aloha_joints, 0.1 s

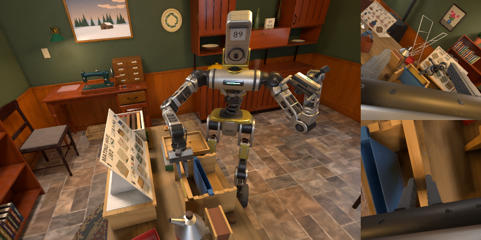R joints 66 27 -58 65 -118 74 0, 635 -175 150, 36 20 -91, 49 -87 0, 19. L joints 31 36 30 139 -102 85 28, 395 254 488, 83 -56 -7, -49 -78 39, 110. Torso joints 468. Base. Camera 1245 25 826, -82 -26 -51, -28 96 -5
[0.536, 0.621, 0.529, 2.418, -1.775, 1.481, 0.493, 1.00, 1.150, 0.474, -1.020, 1.133, -2.064, 1.286, 0.008, 0.17, 0.468, 0.000, 0.000, 0.000]

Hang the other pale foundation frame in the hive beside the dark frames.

[0.535, 0.621, 0.530, 2.418, -1.775, 1.481, 0.493, 1.00, 1.201, 0.481, -1.008, 1.153, -2.044, 1.346, 0.019, 0.00, 0.468, 0.000, 0.000, 0.000]
